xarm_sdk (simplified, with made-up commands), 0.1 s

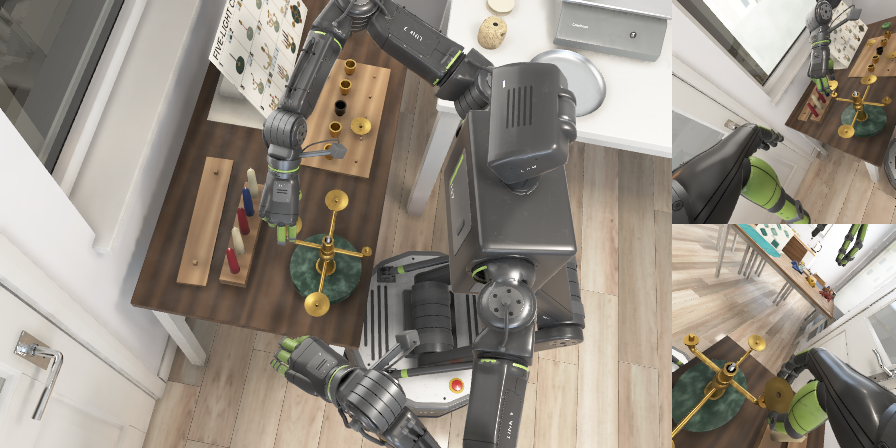R 425 -4 236, 0 0 -100, 7 100 0, 46, tips 15 14 124, 24 75 126, 6 75 125, -10 43 56, -22 42 51. L 361 324 400, 0 0 -100, -77 64 0, 96, tips 15 12 123, 21 -106 124, 4 -106 125, -13 -107 122, -28 -104 102. Base. Camera 382 533 1448, -4 -41 -91, -100 -1 5
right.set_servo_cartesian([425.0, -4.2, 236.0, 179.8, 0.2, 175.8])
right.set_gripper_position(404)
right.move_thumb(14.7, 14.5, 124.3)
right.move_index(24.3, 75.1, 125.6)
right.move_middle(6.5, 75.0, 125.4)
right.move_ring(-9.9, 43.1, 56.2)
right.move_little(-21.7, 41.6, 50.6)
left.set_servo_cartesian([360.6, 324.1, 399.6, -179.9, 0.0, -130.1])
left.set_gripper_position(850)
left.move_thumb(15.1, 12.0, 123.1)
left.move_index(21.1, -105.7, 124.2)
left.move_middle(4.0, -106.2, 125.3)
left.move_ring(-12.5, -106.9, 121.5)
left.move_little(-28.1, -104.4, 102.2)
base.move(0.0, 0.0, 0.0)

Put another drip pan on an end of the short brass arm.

right.set_servo_cartesian([425.5, -4.8, 217.9, 179.3, 0.2, 175.8])
right.set_gripper_position(271)
right.move_thumb(15.9, 35.4, 120.5)
right.move_index(22.7, 63.3, 123.4)
right.move_middle(6.3, 64.6, 122.8)
right.move_ring(-10.2, 42.4, 56.1)
right.move_little(-21.1, 40.8, 51.1)
left.set_servo_cartesian([360.9, 324.2, 399.5, -179.9, 0.0, -130.1])
